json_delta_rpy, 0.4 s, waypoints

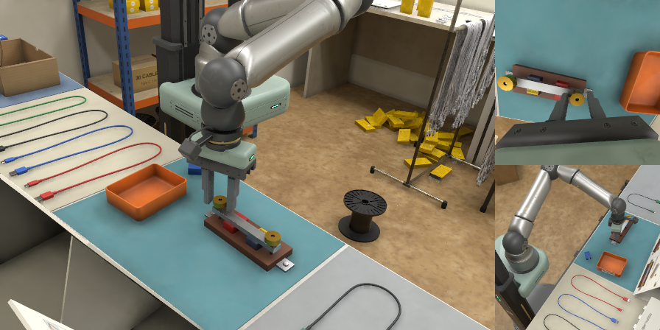R 412 -340 858, 0 0 -100, -95 -32 0, 36. Base. Camera 896 -790 1337, -58 62 -52, 71 71 5

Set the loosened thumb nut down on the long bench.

{"arm": {"position": {"x": -0.1, "y": 0.1, "z": 0.1}, "rotation": {"roll": 0.0, "pitch": 0.0, "yaw": 8.1}, "grip": 0.16}, "base": {"forward": 0.2, "left": 0.1, "turn_left": 0.0}}
